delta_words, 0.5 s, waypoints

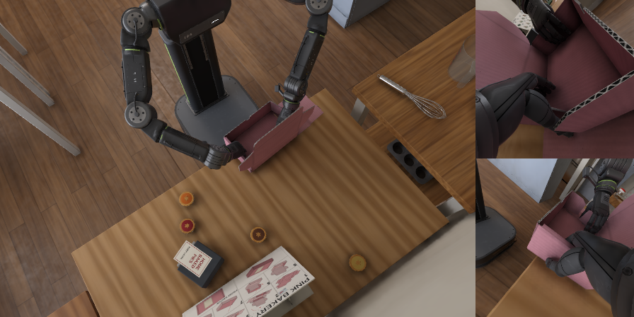R -136 1318 547, -13 99 7, 77 5 64, 10, tips 20 39 101, 22 62 109, -2 62 110, -14 61 103, -28 60 94. L 71 1326 647, 8 99 -12, 50 7 86, 78, tips 12 6 104, 18 -85 105, 3 -84 106, -11 -84 103, -23 -83 88. Base. Camera 2122, -8 93 37, 100 9 0

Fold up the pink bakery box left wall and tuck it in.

R right 11 up 63 away 4 tipaway 1 cw 4 tipright 10 open 45t494465504i496511497m505511495r503517499l505514498 L right 10 up 75 away 19 tipnear 3 ccw 2 open 2t501501500i500500499m500499500r500498499l500498499 B500500500
